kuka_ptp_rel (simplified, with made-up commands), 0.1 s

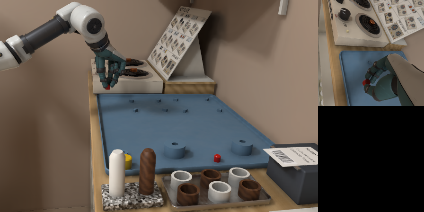R joints 30 18 90 33 -86 -23, 569 -294 94, 0 0 -100, 90 44 0, 8, tips 15 36 124, 24 61 125, 6 58 125, -10 42 59, -22 41 53. Torso joints 423. Base. Camera 136 -1229 369, 53 78 -32, 84 -54 6

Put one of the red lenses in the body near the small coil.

PTP_REL {A1 1.69, A2 -3.43, A3 -1.20, A4 -2.56, A5 -0.94, A6 -1.27}
GRIP(0.0)
